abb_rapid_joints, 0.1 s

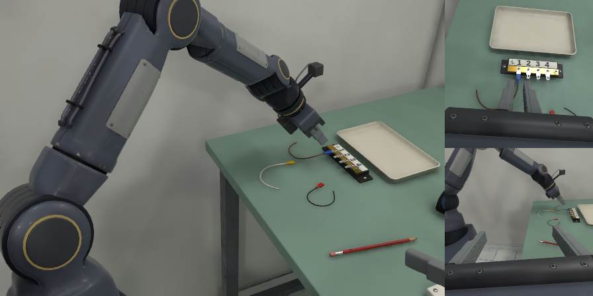R joints 11 28 -2 96 53 85 57, 455 -115 243, -7 97 -24, 100 6 -5, 110. L joints 3 45 -21 77 35 22 123, 683 332 73, 62 -10 -78, -17 -99 0, 14. Torso joints 462. Camera 20 -313 641, 44 71 -55, 84 -54 -1
T_ROB_R: MoveAbsJ [11.5,28.2,-1.7,95.6,53.2,84.8,56.9], vmax, fine, tool0;
T_ROB_R: g_MoveTo 110.0;
T_ROB_L: MoveAbsJ [2.9,45.2,-20.8,77.1,35.0,22.5,122.5], vmax, fine, tool0;
T_ROB_L: g_MoveTo 13.9;
Set_torso [462.0];

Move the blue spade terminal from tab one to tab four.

T_ROB_L: MoveAbsJ [3.9,49.3,-20.1,73.0,35.6,22.3,122.6], vmax, fine, tool0;
